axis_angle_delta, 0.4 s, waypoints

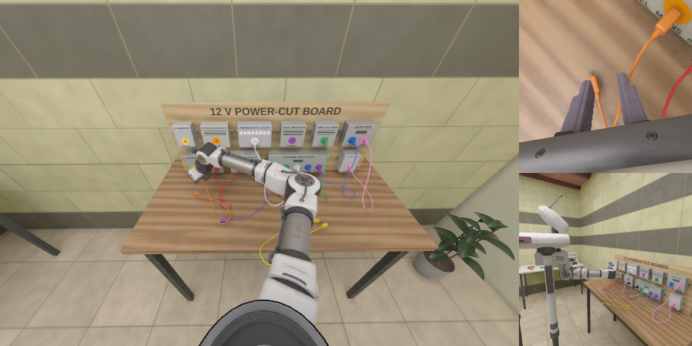R 829 318 891, 27 44 -86, 85 -53 0, 27. Base. Camera 255 5 1437, 76 4 -65, 6 -100 0

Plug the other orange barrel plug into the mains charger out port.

position: -2.2 -0.1 -1.1; rotation: -0.04 0.04 1.00 11.7
base: 0.0 0.0 0.0
